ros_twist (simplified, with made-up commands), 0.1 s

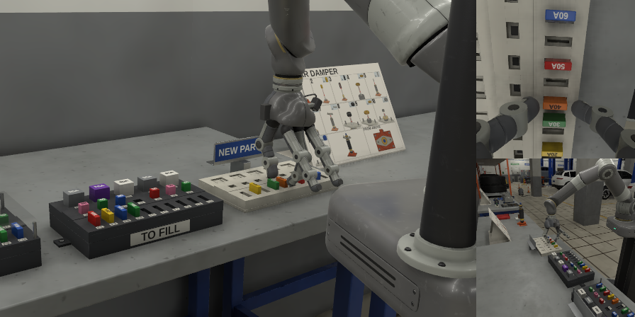R 617 11 915, -1 0 -100, -95 -31 1, 36, tips 0 -31 175, 30 125 157, 0 29 178, -30 125 156. Camera -499 547 1317, 89 -35 -29, -35 -94 4

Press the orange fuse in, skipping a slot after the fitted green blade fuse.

twist: {linear: {x: 0.000, y: 0.000, z: 0.000}, angular: {x: 0.00, y: 0.00, z: 0.00}}
gripper: {position: 0.036}
thumb: {thumb_x: 0.000, thumb_y: 0.000, thumb_z: 0.000}
index: {index_x: 0.000, index_y: 0.000, index_z: 0.000}
middle: {middle_x: 0.000, middle_y: 0.000, middle_z: 0.000}
ring: {ring_x: 0.000, ring_y: 0.000, ring_z: 0.000}
